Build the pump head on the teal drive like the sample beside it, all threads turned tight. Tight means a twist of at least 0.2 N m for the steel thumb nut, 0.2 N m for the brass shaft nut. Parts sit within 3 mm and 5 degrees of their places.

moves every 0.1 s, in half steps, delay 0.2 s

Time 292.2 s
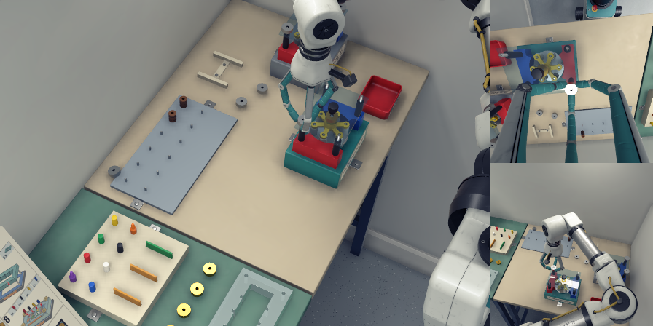C552 R543822524500600500412500453021t500483698i514509699m485509699e626752553

R501498497500354500500t500498500i502500500m498501500
R501498497500348500500t500495500i505502500m496502500
R501498497500348500500m496502500e505514504
R501498497500348500500i504502500
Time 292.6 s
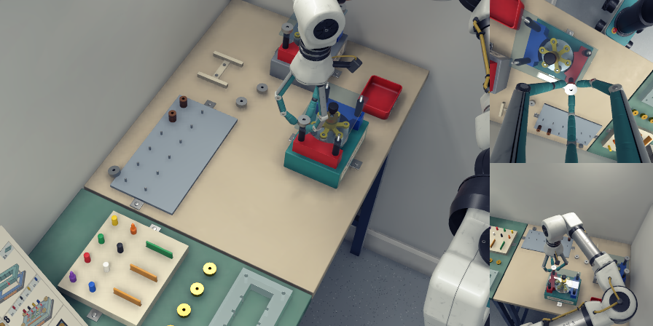C552 R543822524500600500456500410027t500480699i516510699m483511699e626753554

R501496497500348500500
R500498496500346500500
R501498497500346500500e502514504
R501498497501346502500t500499500
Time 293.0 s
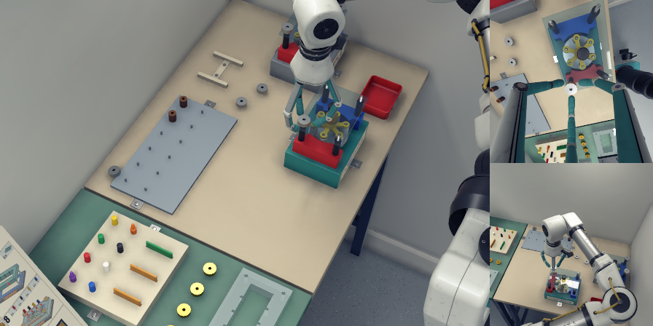C552 R543822524500600500539500408036t500476699i521512699m479513699e626755554

R501496497501346502500
R501498497500346500500
R501498497502348499500e502512504
R501498497502348499500
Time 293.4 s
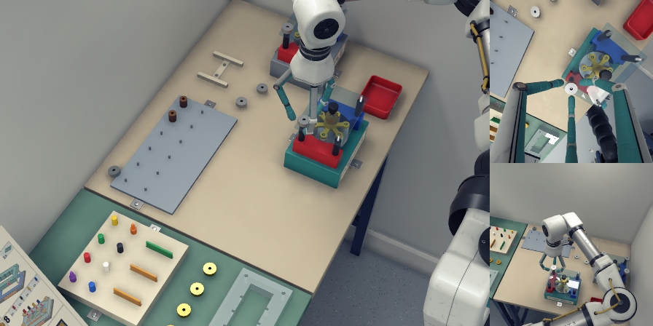C552 R543822524500600500595500470037t500475699i522512699m479513699e625757555

R500496496500348500500
R500498496500346500500e504510503
R501498497500346500500
R501498497500346500500
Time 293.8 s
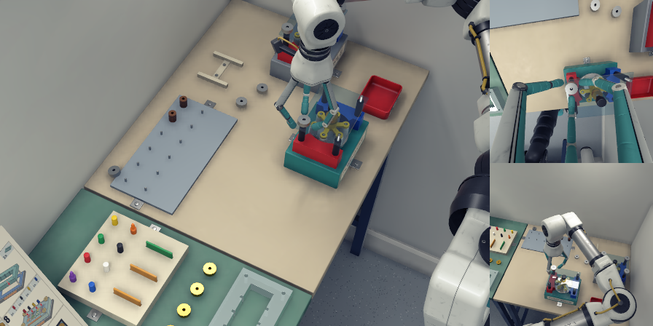C552 R543822524500600500585500552037t500475699i522512699m479513699e625759555

R501496497500346500500
R501498497500348500500e501514502
R501498497500356500500
R501498497500394500500
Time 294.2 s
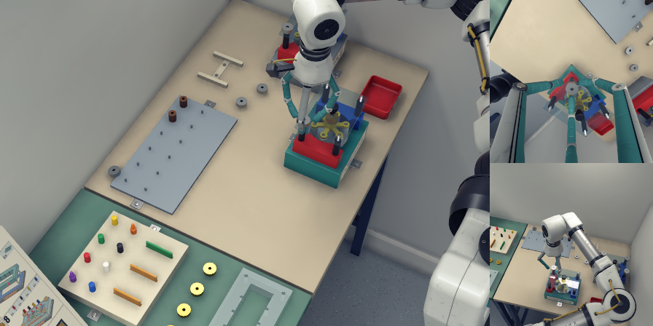C552 R543822524500600500526500596037t500475699i522512699m479513699e624761556

hold
hold
hold
hold
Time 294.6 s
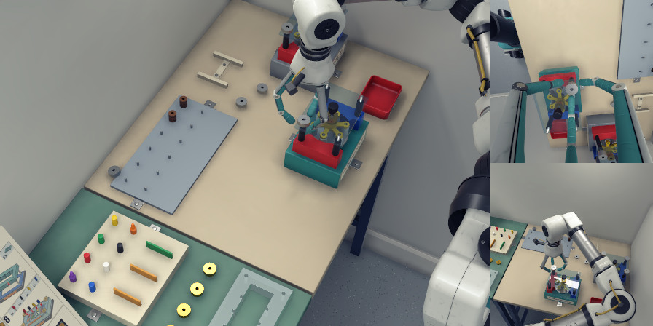C552 R543822524500600500456500590037t500475699i522512699m479513699e624762556

hold
R500496496500506500500t500503500i497498500m504497500
R500496496500512500500
R500496496500522500500t500503500i497498500
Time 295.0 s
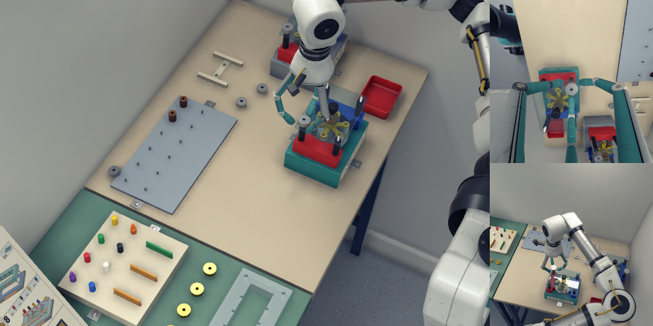C552 R543822524500600500451500587037t500475699i522512699m479513699e624762556

R501498497500534500500t500503500i497498500m504498500
R501498497500568500500t500503500i497498500e509494500
R501498497500604500500t500503501i497498501m499500500
R500498496500632500500t500499500i499500500m502498499
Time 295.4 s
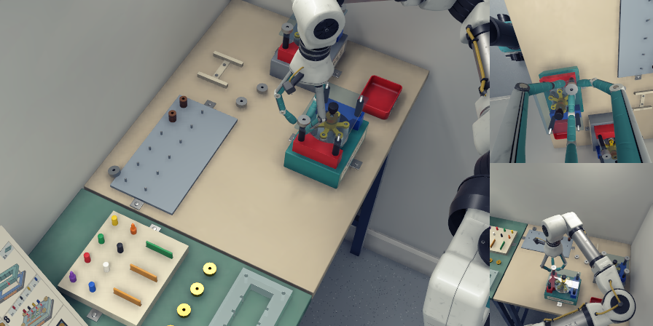C552 R543822524500600500463500593027t500480699i517510699m483510700e624762556

R500498496502644499500t500505498i491496497m510494497
R501498497502648499500t500513495i482491493m519489493e506492499
R503498496500650500500t500517494i476488490m524485490
R503496496501650502500t500509497i484494494m516490494
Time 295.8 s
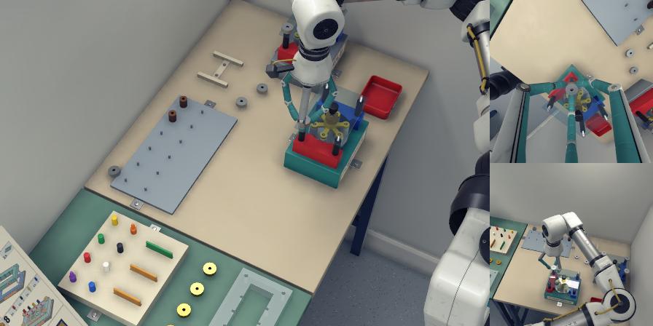C552 R543822524500600500533500595022t500483698i516507699m485509699e624761556

R503496496501650502500t500508498e512488498
R503496496500650500500t500510497i480495493m517488493
R503496496500650500500t500513496i478494492m519487492
R501498497500650500500t500509497i483497494m514490494
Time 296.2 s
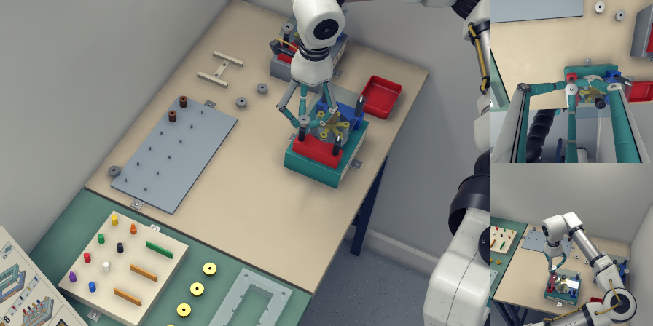C552 R543822524500600500592500539020t500484698i516505699m486509699e625759555

R500498496500650500500t500511496i480495493m517489493e506494499
R502498495500650500500t500512496i480495493m518488492
R502496495500650500500
R502496495500650500500t500514496i477493492m521487491e505490497
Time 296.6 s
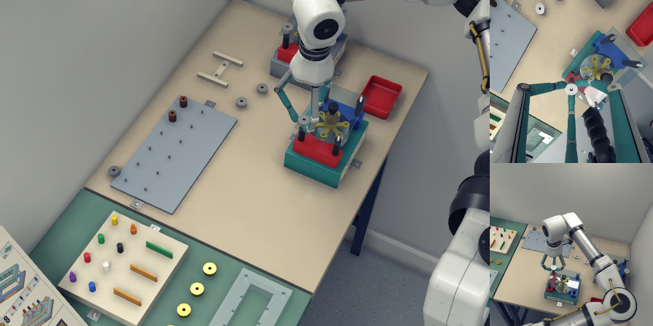C552 R543822524500600500591500458020t500483698i516506698m486508699e625758555

R500496496500650500500t500515495i476493491m522486490
R500496496500650500500
R500498496500650500500e505490497
R500498496500650500500
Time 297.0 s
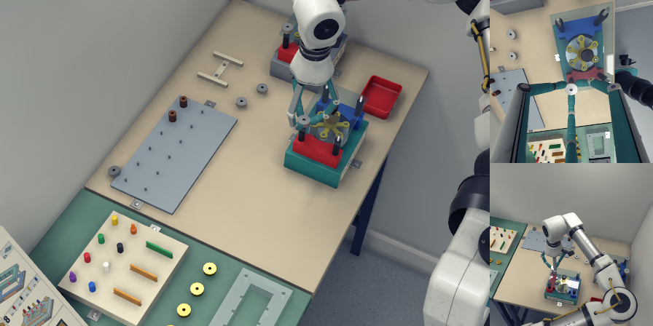C552 R543822524500600500529500404020t500484698i515505698m486508699e626756554

R500496496500650500500
R500496496500650500500e507486496
R501498497500642500500
R501496497500604500500
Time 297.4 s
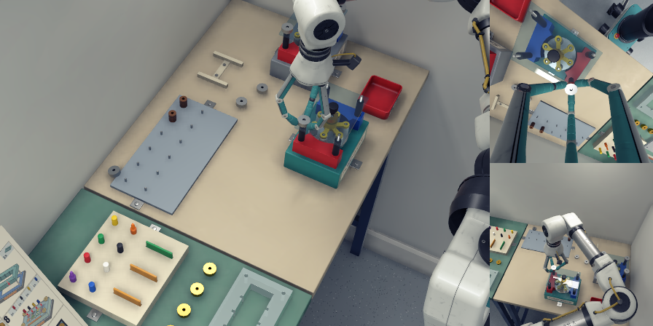C552 R543822524500600500457500410020t500484698i515505698m486508699e626754554

hold
hold
hold
hold
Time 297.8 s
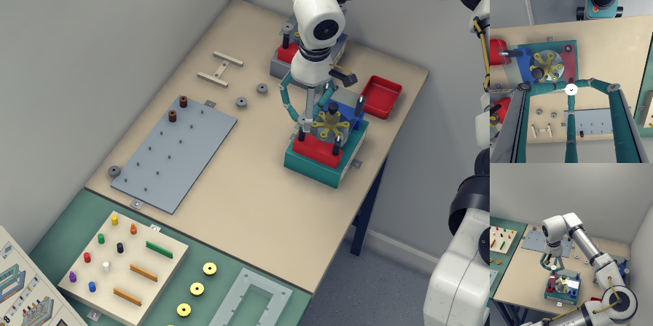C552 R543822524500600500412500453020t500484698i515506698m486508699e626752553

hold
R500496496500494500500t500507498i488497496m512493496
R500498496500488500500t500499500i499500500m500500501
R500498496500478500500i501500500m499500500
R501498497502466499500t500499500i501501500m499501500
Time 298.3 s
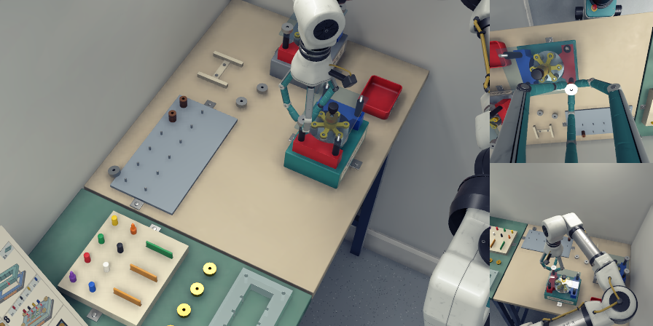C552 R543822524500600500411500455020t500484698i515506698m486508699e626752553

R501498497502430499500t500499500i502501500m499501499
R501498497500394500500t500498500i502501500m499502500e504508503
R501498497500366500500m499501500
R501496497500354500500
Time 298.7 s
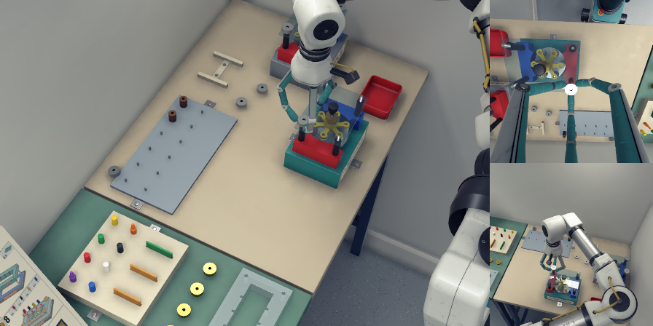C552 R543822524500600500421500438025t500481698i517507699m483509699e626752553

R501498497500350500500t500499500i502502500m497501500
R501498497502348499500t500498501i502503500m497502500e503518505
R501498497500348500500t500498501
R503498496500348500500t500498501i501502500
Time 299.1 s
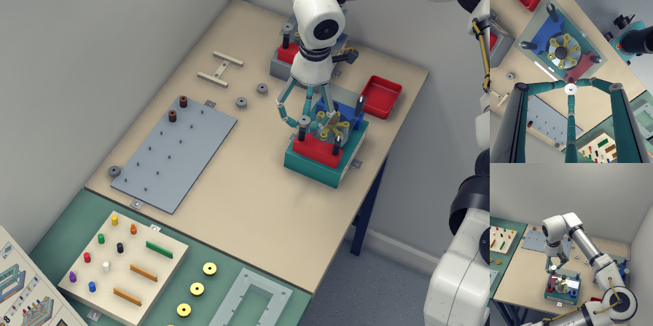C552 R543822524500600500487500401028t500479698i519508699m482510699e626754554

R501498497500348500500e502514504
R501498497500348500500
R501496497500348500500
R500498496500348500500t500499500e502512504
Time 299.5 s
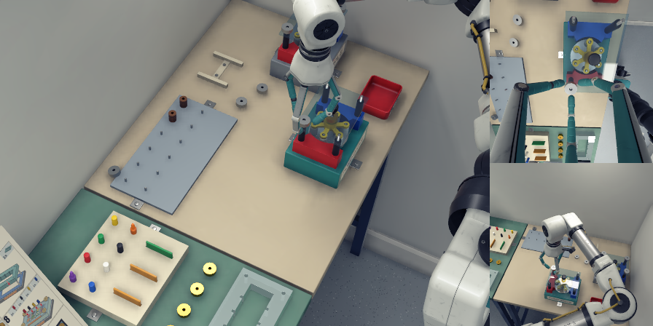C552 R543822524500600500557500418034t500477699i520511699m480512699e626757555

R501498497501348502500
R501498497501348502500
R501496497500348500500e504510503
R501498497502348499500
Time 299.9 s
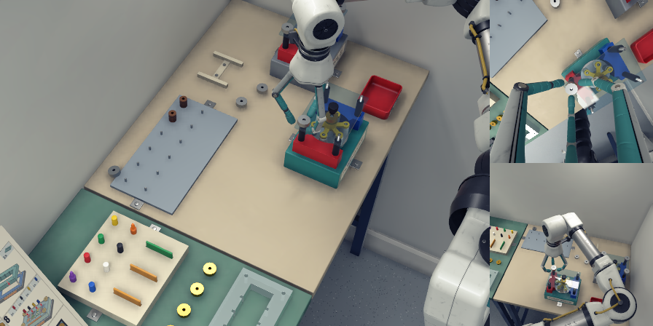C552 R543822524500600500600500500034t500476699i521511699m480512699e625758555

R500498496500348500500
R500498496500348500500
R501496497500348500500e504512503
R501498497500348500500
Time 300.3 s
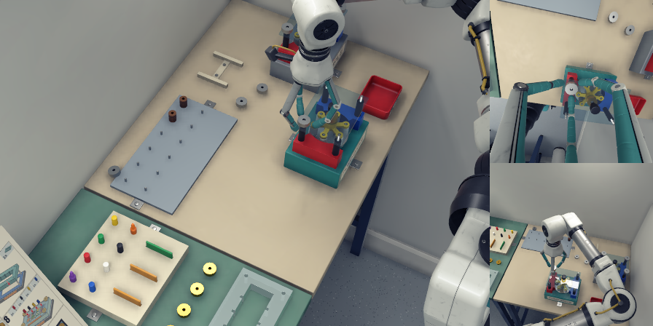C552 R543822524500600500566500575034t500476699i521511699m480512699e625760555

R501496497500348500500
R501498497500356500500e504512503
R501498497500394500500
hold
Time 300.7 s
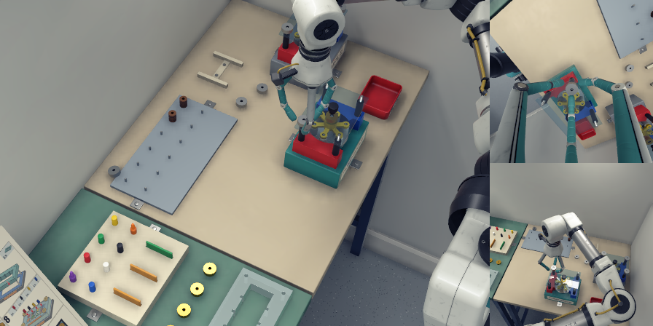C552 R543822524500600500487500599034t500476699i521511699m480512699e624762556

hold
hold
hold
hold
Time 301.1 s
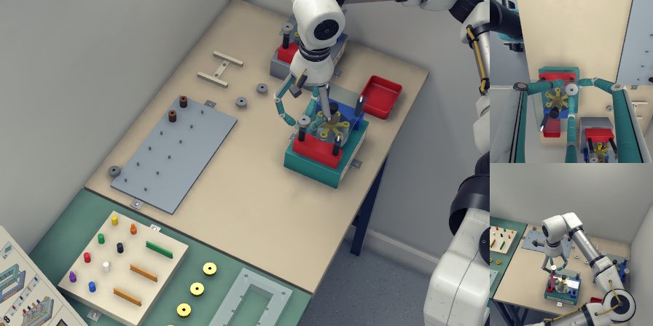C552 R543822524500600500445500583034t500476699i521511699m480512699e624762556

Rt500505500i496498500m505497500
Rt500510500i491495500m509495500
Rt500504499i495497499m506497498
Rt500515494i480489492m520488491
Rt500529487i463479480m537478480
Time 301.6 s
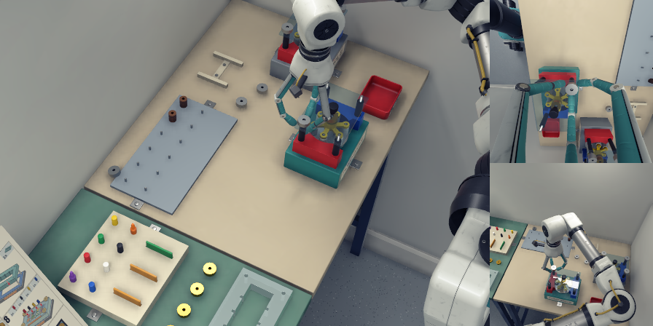C552 R543822524500600500444500583025t500481699i517509699m484509700e624762556

Rt500537483i453474472m547473472
R501494497500522500500t500535484i454475473
R501494497500564500500
R501494497500602500500i454477474m546472472e509494500
